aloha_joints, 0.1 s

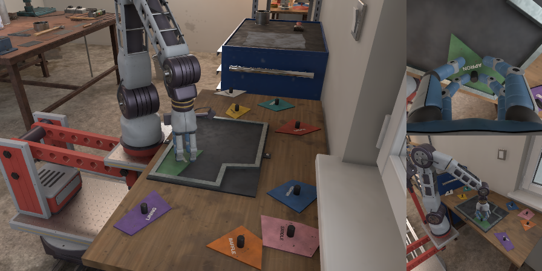R joints 44 0 129 0 51 19, 577 -248 831, 0 0 -100, 46 -89 0, 31, tips 18 -24 147, 18 23 147, -18 15 145, -18 -16 145. Torso joints 187. Base. Camera 838 -994 1352, -23 83 -50, 97 26 0
[0.763, 0.008, 2.254, -0.004, 0.883, 0.336, 0.25, 0.018, -0.024, 0.147, 0.018, 0.023, 0.147, -0.018, 0.015, 0.145, -0.018, -0.016, 0.145, 0.187, 0.000, 0.000, 0.000]

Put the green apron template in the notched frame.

[0.763, -0.001, 2.245, -0.003, 0.901, 0.336, 0.29, 0.018, -0.027, 0.147, 0.018, 0.027, 0.147, -0.018, 0.018, 0.145, -0.018, -0.019, 0.145, 0.187, 0.000, 0.000, 0.000]
